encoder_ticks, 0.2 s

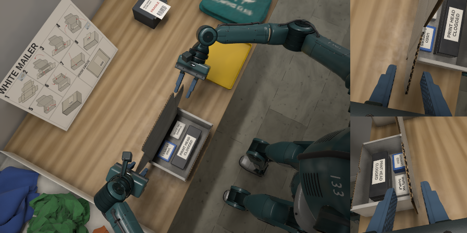R joints 56 34 -57 73 110 -67 -70, 546 -85 969, 0 82 -57, 100 0 0, 36. L joints 93 44 -106 72 121 -67 -70, 555 222 977, 0 -43 -90, -100 0 0, 36. Torso joints 451. Base. Camera 424 206 1824, 12 -22 -97, -89 -45 -1
2684,2436,1398,2875,3304,1282,1254,36,3103,2545,837,2871,3422,1290,1248,36,451,0,0,2048

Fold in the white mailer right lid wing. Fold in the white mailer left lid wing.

2684,2436,1398,2875,3304,1282,1254,0,3103,2545,837,2871,3423,1290,1248,0,452,0,0,2048
